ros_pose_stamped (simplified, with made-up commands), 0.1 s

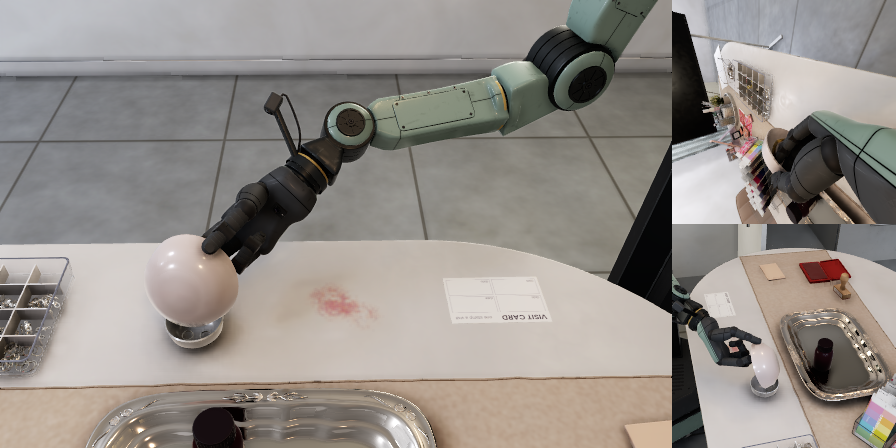R 693 372 135, 33 92 19, 56 -2 -83, 7, tips 20 40 148, 30 70 149, 10 63 149, -14 52 68. Camera 495 883 674, 6 -73 -68, -100 -8 0
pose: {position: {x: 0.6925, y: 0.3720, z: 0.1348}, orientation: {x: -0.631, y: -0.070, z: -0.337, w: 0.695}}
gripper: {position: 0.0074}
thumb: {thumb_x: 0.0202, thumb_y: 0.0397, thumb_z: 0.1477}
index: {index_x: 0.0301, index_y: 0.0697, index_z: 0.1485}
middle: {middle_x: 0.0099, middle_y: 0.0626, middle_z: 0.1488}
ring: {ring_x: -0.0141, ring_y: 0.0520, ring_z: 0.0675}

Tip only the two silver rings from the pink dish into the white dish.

pose: {position: {x: 0.6923, y: 0.3696, z: 0.1348}, orientation: {x: -0.625, y: -0.067, z: -0.337, w: 0.701}}
gripper: {position: 0.0000}
thumb: {thumb_x: 0.0212, thumb_y: 0.0601, thumb_z: 0.1405}
index: {index_x: 0.0294, index_y: 0.0643, index_z: 0.1466}
middle: {middle_x: 0.0071, middle_y: 0.0495, middle_z: 0.1415}
ring: {ring_x: -0.0142, ring_y: 0.0514, ring_z: 0.0675}
